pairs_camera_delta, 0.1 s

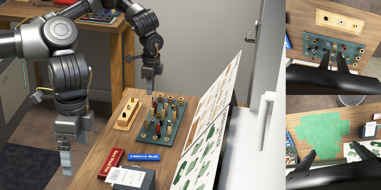R -153 135 1044, 0 87 50, 14 -49 86, 110. L 29 -20 1790, -1 87 49, 26 -47 84, 22. Base. Camera 1022, 1 -87 -50

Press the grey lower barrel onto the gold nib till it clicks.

R: position x=+0 y=+0 z=+0 | L: position x=+54 y=-6 z=+13 rotation rx=+0.3 ry=+0.2 rz=-0.3 | base forward=+0 left=+0 turn_left=+0.0
